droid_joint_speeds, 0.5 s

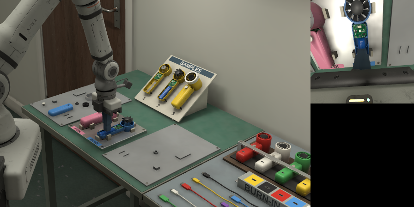R joints 47 41 124 0 15 2, 348 -309 43, 0 -1 -100, -76 -65 0, 0. Torso joints 551. Base. Camera -1230 -451 942, 89 -1 -45, 0 -100 2

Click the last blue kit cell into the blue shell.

[-0.02, -0.12, 0.04, 0.00, 0.07, 0.02, 1.00, -0.001, 0.000, 0.000, 0.000]
